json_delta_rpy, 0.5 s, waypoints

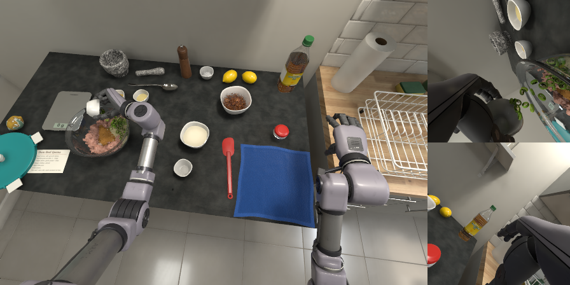R 530 -339 215, 53 -15 -84, 85 5 53, 96, tips 15 -12 123, 26 105 124, 5 106 125, -16 106 122, -40 102 103. L 558 481 186, -31 94 -18, -95 -31 1, 60, tips 15 -8 124, 24 -85 126, 5 -81 126, -12 -43 56, -28 -40 51. Base. Head 7 66. Camera 219 7 758, 40 5 -91, 12 -99 0

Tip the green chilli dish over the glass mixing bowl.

{"right": {"position": {"x": 0.2, "y": 0.1, "z": 0.1}, "thumb": {"thumb_x": -0.1, "thumb_y": 0.0, "thumb_z": 0.0}, "ring": {"ring_x": 0.0, "ring_y": -0.1, "ring_z": 0.0}}, "left": {"position": {"x": 1.8, "y": -4.7, "z": -1.3}, "rotation": {"roll": 8.0, "pitch": 2.3, "yaw": 0.1}, "grip": 0.47, "thumb": {"thumb_x": 1.1, "thumb_y": -18.9, "thumb_z": -1.3}, "index": {"index_x": -0.9, "index_y": 8.8, "index_z": -0.3}, "middle": {"middle_x": 0.0, "middle_y": 9.4, "middle_z": -1.6}, "ring": {"ring_x": 0.1, "ring_y": -0.1, "ring_z": 0.0}, "little": {"little_x": 0.2, "little_y": -0.1, "little_z": -0.1}}}
